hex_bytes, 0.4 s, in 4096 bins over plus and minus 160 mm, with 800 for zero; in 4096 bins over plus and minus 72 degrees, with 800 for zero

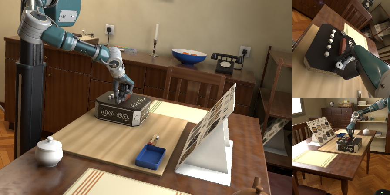R -64 442 1430, 0 100 -1, 49 1 87, 17, tips 14 29 124, 24 61 126, 6 60 125, -10 42 56, -22 42 51. Base. Camera 1321, 4 28 96, 99 -13 0

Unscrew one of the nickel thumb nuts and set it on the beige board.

80E8088037FD7FB29EF9D8008008008008008008008008007F581F7F2800800800800800800
